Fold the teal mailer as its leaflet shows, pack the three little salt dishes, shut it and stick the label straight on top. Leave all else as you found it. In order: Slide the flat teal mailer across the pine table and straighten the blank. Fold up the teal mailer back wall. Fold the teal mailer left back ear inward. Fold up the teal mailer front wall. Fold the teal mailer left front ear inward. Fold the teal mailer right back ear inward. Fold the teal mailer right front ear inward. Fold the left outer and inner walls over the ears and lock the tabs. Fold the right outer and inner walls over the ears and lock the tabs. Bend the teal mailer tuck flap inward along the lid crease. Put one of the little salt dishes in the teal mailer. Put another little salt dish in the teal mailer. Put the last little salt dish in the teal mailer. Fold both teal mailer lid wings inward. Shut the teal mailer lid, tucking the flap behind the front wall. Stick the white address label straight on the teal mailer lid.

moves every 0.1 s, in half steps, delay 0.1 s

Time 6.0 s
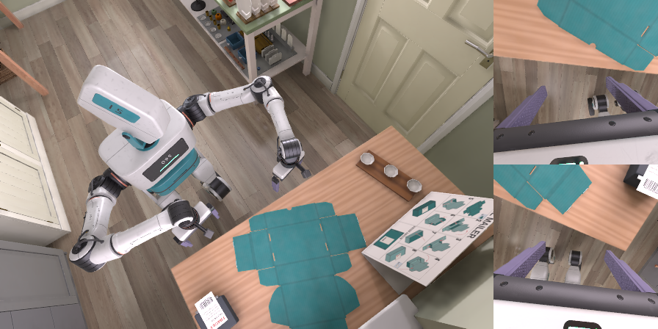C566 R437750292500600500432500427128e367695267 L519764347500600500432500427128e498709418

hold
R500494500 L500494500
R500480500e500482500 L500480500e500482500
R500464500e500464500 L500464500e500464500
R500454500e500456500 L500454500e500456500
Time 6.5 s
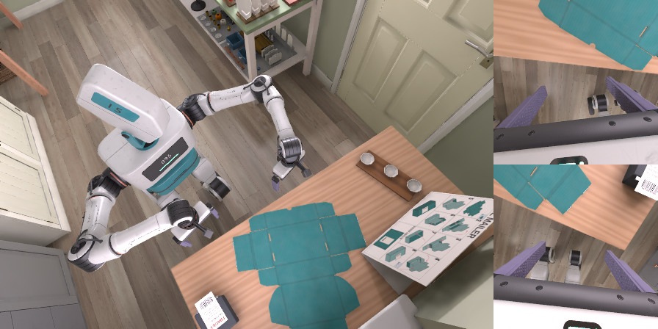C566 R437745292500600500432500427128e367691267 L519759347500600500432500427128e498705418

R500452500e500456502 L500452500e500456498
R500456500e500458502 L500456500e500458500
R500468500e500462498 L500468500e500462502
R500486500e500478498 L500486500e502478501
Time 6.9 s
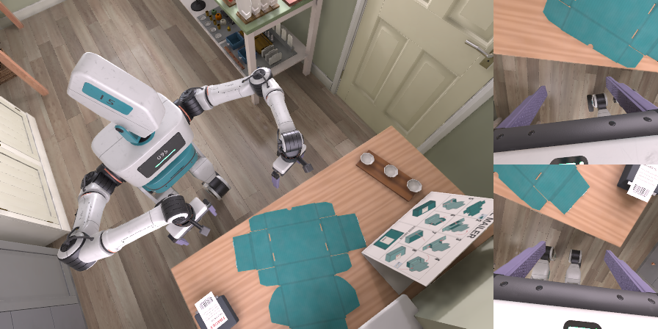C566 R437736292500600500432500427128e367682267 L519750347500600500432500427128e498695418

hold
R500502500
hold
hold
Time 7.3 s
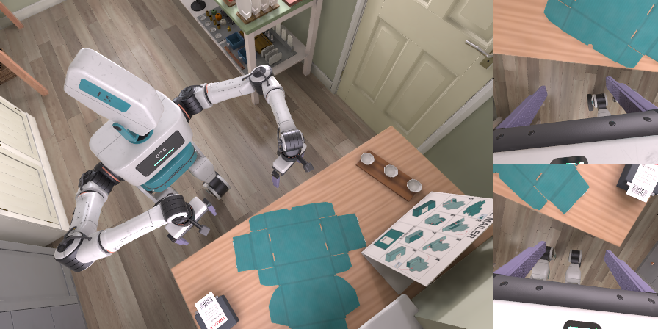C566 R437736292500600500432500427128e367681267 L519750347500600500432500427128e498695418

hold
L498500499
L491502496497498503500
L483506490494494508500
L474510486493490512500
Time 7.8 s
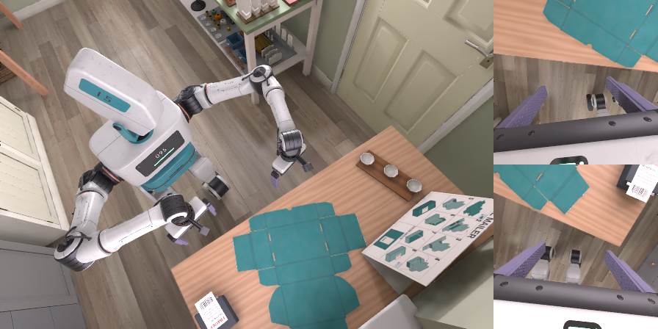C566 R437736292500600500432500427128e367681267 L517750346498600498433498426128e499695418

L465512482492486517500
L455512478489482521500
L446510472486478528500
L437508470485474533500
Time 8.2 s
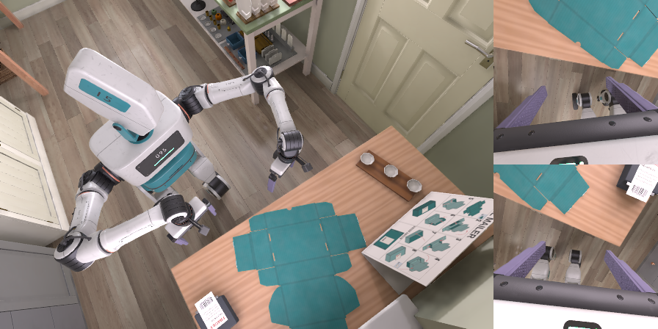C566 R437736292500600500432500427128e367681267 L509752341485598490443483419128e500699420

L430502468487470538500
L421492466488466544500
L419482465490462550500
L417470465493460555500
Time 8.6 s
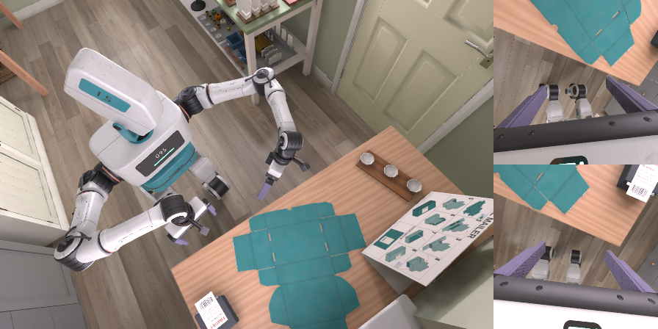C566 R437736292500600500432500427128e367681267 L495753335464590476468464412128e500703423

L418458467497458563500
L422444468501454570500
L429430470505454577500
L442418473511454584500
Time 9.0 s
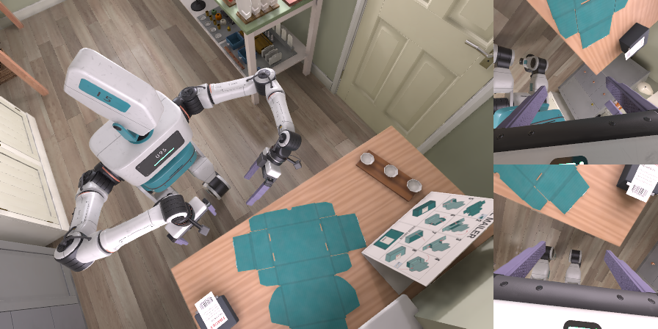C566 R437736292500600500432500427128e367681267 L475742326436562455524460411128e501711430

L457408478519456590500
L473398484524460597500e495534536
L491396488528462602500e492534541
L510396491533468607500e489530540
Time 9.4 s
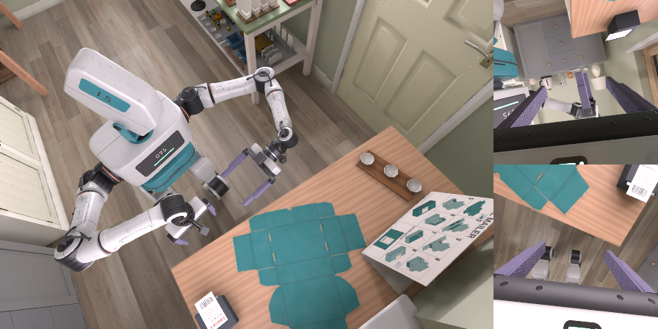C566 R437736292500600500432500427128e367681267 L467724322425525439563499422128e500716436

L527400493536474612500e487530540
L543408491540478618500
L553424482543482621500
L559446473545486623500
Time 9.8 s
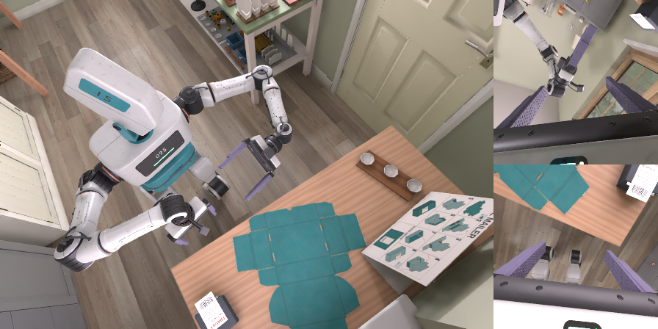C566 R437736292500600500432500427128e367681267 L472702320438483424547569446128e497721444

L563474462550488624500e494500516
L562504451551488619500e498492509
L557530447552486607500e503484495
L553546448550484591500
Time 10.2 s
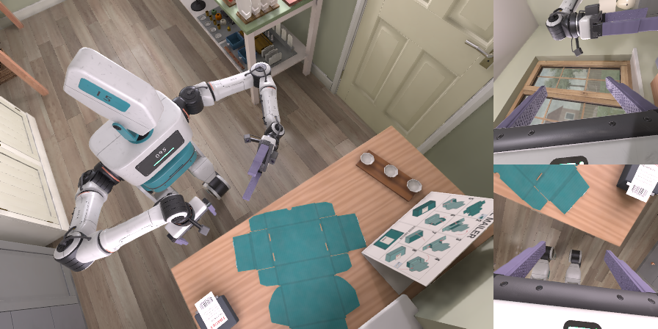C566 R437736292500600500432500427128e367681267 L487697311475472407460590483128e496720447

L549552457546480575500
L545556466545476565500
L537562476544474559500
L532566490543472555500e504476484
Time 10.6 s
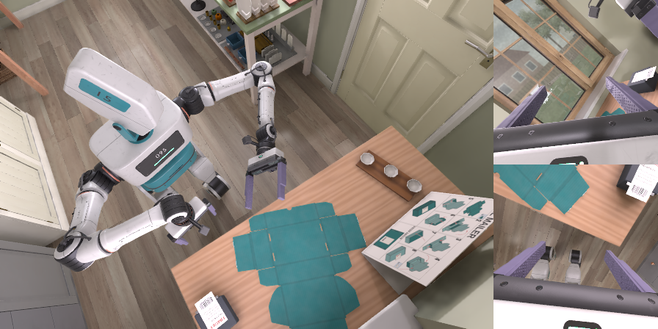C566 R437736292500600500432500427128e367681267 L498708302500498400417556499128e497716444

L527570501542470553500e504470483
L520570514539468550500e503472487
L515570525538466546500e502476485
L513568536537466542500e501474487
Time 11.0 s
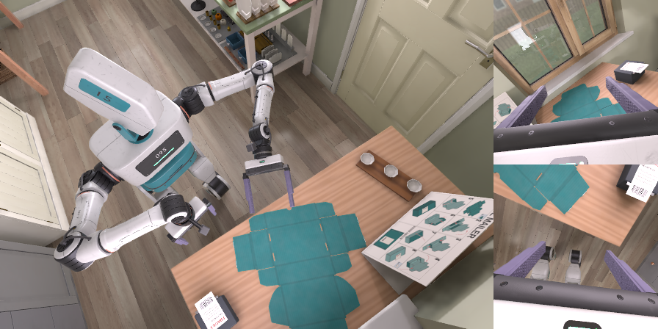C566 R437736292500600500432500427128e367681267 L503724303516531406403520490128e498710441

L507564544536466536500e500474485
L504558550535466532500e499472488
L503550555532466529500e499476486
L500544558529466524500e498474490
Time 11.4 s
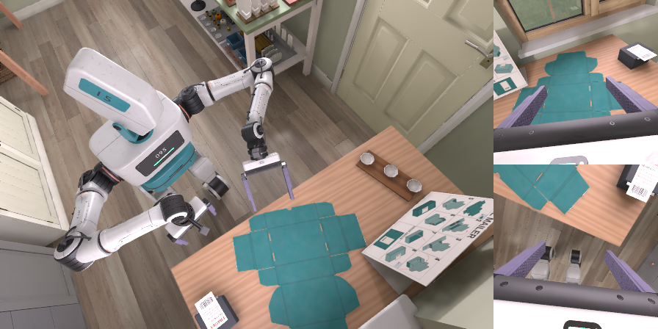C566 R437736292500600500432500427128e367681267 L504737313526559424406498466128e498705438

L498538558527468518500
L498530558527470516500
L500526556524472513500
L499518552521476509500
